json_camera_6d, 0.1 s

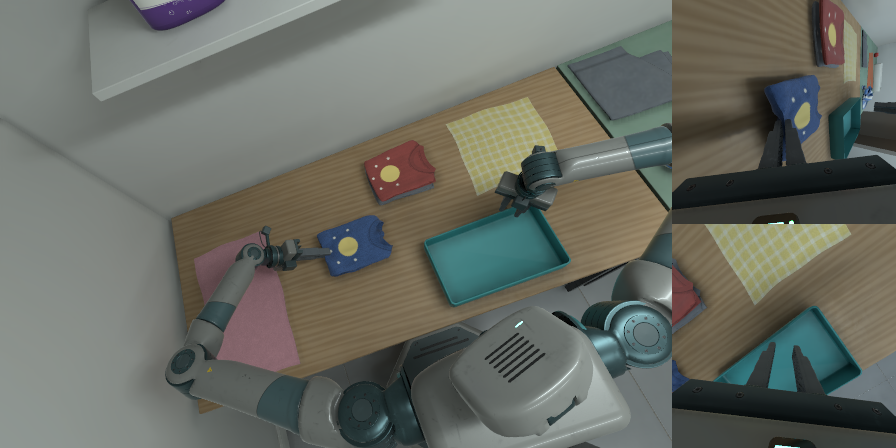R 497 -42 1076, 17 29 94, 88 39 -28, 32. L -36 95 1243, 83 -2 56, 48 -50 -72, 6. Base. Camera 1207, -20 -36 -91
{"right": {"position": [0.497, -0.042, 1.076], "rotation": [0.447, -0.875, 0.186, 0.878, 0.389, -0.280], "gripper": 0.032}, "left": {"position": [-0.036, 0.095, 1.243], "rotation": [-0.289, -0.867, 0.406, 0.477, -0.498, -0.724], "gripper": 0.006}, "base": [0.000, 0.000, 0.000]}

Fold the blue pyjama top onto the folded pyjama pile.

{"right": {"position": [0.498, -0.042, 1.076], "rotation": [0.447, -0.875, 0.186, 0.878, 0.390, -0.279], "gripper": 0.032}, "left": {"position": [-0.053, 0.109, 1.259], "rotation": [-0.290, -0.866, 0.407, 0.479, -0.499, -0.722], "gripper": 0.006}, "base": [0.000, 0.000, 0.000]}
